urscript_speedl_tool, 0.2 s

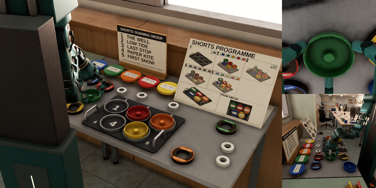R -267 927 1499, -1 100 0, -96 -1 -28, 93, tips 0 -55 153, 48 28 152, -47 27 153. Base. Camera 954, -1 53 85, 100 2 0

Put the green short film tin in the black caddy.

speedl(in_tool([0.000, 0.001, -0.037, 0.00, 0.00, 0.00]), a=5)
rq_move(120)
set_thumb([0.000, 0.000, 0.000])
set_index([0.000, 0.000, 0.000])
set_middle([0.000, 0.000, 0.000])
set_base([0.000, 0.000, 0.00])
